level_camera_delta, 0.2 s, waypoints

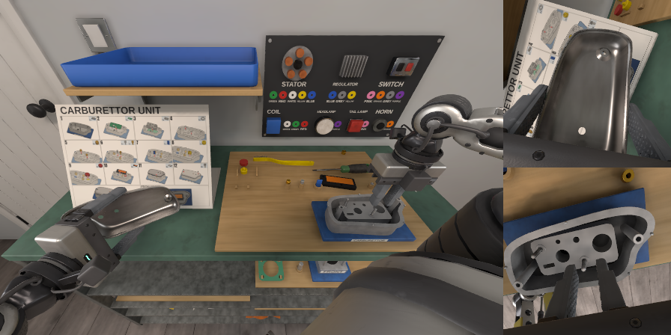R 309 336 281, 0 100 0, 100 0 0, 22. L -258 315 231, 18 20 96, 11 97 -23, 89. Base. Head -33 40. Camera 451, 0 64 77, 100 0 0

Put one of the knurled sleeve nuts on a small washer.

R525493539500500500500 L500499500500500500490 B499500500
